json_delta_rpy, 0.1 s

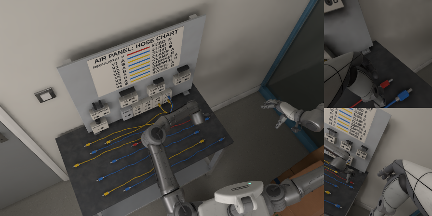R 455 -299 396, 16 24 -96, 94 27 23, 104, tips 9 -10 133, 25 112 135, 6 113 135, -11 113 131. L 716 -43 24, 4 -33 -94, -99 -16 1, 13, tips 16 -30 123, 18 -71 124, 7 -47 80, -11 -44 71. Base. Camera -90 383 1598, 49 -11 -87, -17 -98 2

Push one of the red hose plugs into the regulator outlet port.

{"left": {"position": {"x": 0.3, "y": -2.9, "z": -5.8}, "rotation": {"roll": -0.2, "pitch": -0.1, "yaw": -0.2}, "grip": 0.13}}
